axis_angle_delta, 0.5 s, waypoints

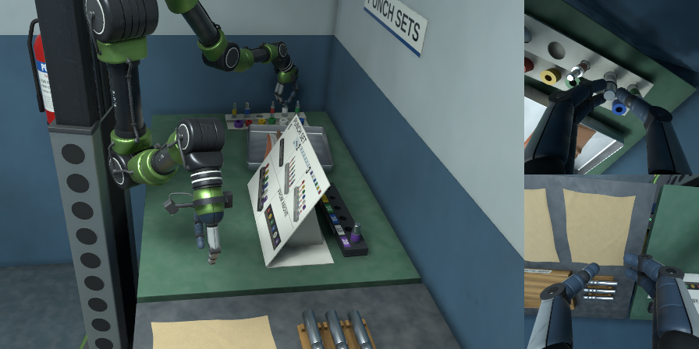R 306 -477 1098, 0 0 -100, -37 93 0, 34, tips 0 -26 146, 12 25 147, -12 25 147. L 424 752 904, 0 0 -100, 80 60 0, 11, tips 0 14 146, 12 -15 146, -12 -14 147. Base. Camera 453 -1310 1798, -5 85 -52, 100 8 4

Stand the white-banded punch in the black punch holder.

right position: 0.0 0.0 0.0; gripper: 3.4; thumb: 0.0 0.0 0.0; index: 0.0 0.0 0.0; middle: 0.0 0.0 0.0
left position: 0.0 0.0 0.0; gripper: 0.0; thumb: 0.0 -1.3 -0.5; index: 0.0 0.8 -0.2; middle: 0.0 1.0 -0.3
base: 0.0 0.0 0.0
